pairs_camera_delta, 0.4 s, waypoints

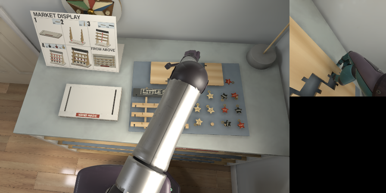R 251 -173 1105, 34 34 87, 3 -93 35, 14, tips 15 27 124, 15 67 125, 6 44 72, -10 40 64, -21 39 57. Base. Camera 988, -4 -38 -92

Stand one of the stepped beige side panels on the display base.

position x=-7 y=-12 z=-28 grip=-14 thumb thumb_x=+1 thumb_y=+11 thumb_z=-3 index index_x=+2 index_y=-11 index_z=-3 middle middle_x=+0 middle_y=+0 middle_z=-5 ring ring_x=+0 ring_y=+0 ring_z=-5 little little_x=+0 little_y=+0 little_z=-3 | base forward=+0 left=+0 turn_left=+0.0
